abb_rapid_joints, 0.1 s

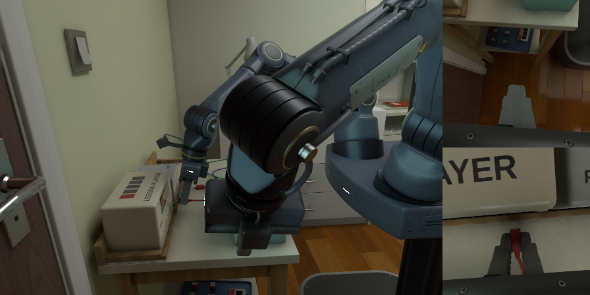R joints -18 71 18 60 127 -55 53, 625 58 799, 28 0 -96, 1 -100 0, 12. L joints 31 32 -2 71 9 76 53, 490 426 913, 9 -43 -90, -100 -1 -9, 0. Torso joints 453. Base. Camera 513 771 1176, 0 -95 -31, -100 1 -5
T_ROB_R: MoveAbsJ [-17.6,70.5,18.0,60.2,126.7,-55.1,53.1], vmax, fine, tool0;
T_ROB_R: g_MoveTo 11.9;
T_ROB_L: MoveAbsJ [31.3,32.3,-2.3,70.9,9.0,75.8,53.3], vmax, fine, tool0;
T_ROB_L: g_MoveTo 0.0;
Set_torso [453.0];
Set_base [0.0,0.0,0.0];

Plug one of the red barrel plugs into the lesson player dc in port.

T_ROB_R: MoveAbsJ [-17.0,72.8,19.1,55.2,127.9,-57.6,49.7], vmax, fine, tool0;
T_ROB_R: g_MoveTo 0.0;
T_ROB_L: MoveAbsJ [31.4,32.3,-2.3,70.9,9.0,75.8,53.3], vmax, fine, tool0;
